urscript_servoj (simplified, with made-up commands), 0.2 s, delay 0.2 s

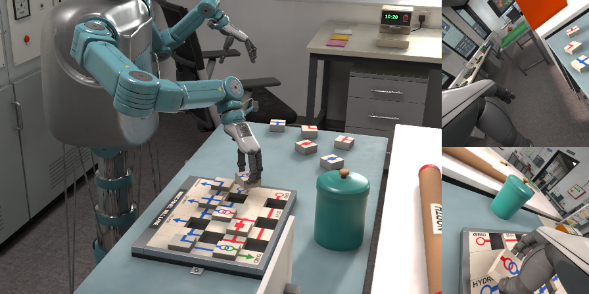R joints 77 57 -90 110 43 -95 114, 470 -355 87, 0 0 -100, 52 -85 0, 44, tips 15 15 124, 22 73 126, 4 74 126. L joints -1 50 27 135 47 -101 30, 361 421 182, 0 0 -100, -97 -26 0, 96, tips 15 12 123, 21 -106 124, 4 -106 125. Torso joints 434. Base. Camera 579 -1830 789, -11 91 -39, 99 12 1
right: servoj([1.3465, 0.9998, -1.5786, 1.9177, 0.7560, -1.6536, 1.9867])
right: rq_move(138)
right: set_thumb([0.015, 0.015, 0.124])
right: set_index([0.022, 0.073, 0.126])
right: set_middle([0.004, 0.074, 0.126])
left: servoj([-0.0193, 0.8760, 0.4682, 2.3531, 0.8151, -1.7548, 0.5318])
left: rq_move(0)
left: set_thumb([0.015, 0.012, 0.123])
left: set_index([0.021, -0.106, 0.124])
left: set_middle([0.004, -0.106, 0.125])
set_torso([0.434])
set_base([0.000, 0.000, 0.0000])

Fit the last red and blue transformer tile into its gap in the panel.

right: servoj([1.3501, 1.1668, -1.5801, 1.8534, 0.8224, -1.6545, 2.0698])
right: rq_move(177)
right: set_thumb([0.018, 0.050, 0.115])
right: set_index([0.021, 0.050, 0.119])
right: set_middle([0.004, 0.061, 0.122])
left: servoj([-0.0161, 0.8786, 0.4687, 2.3541, 0.8178, -1.7584, 0.5337])
set_torso([0.432])
set_base([0.000, 0.000, -0.0003])
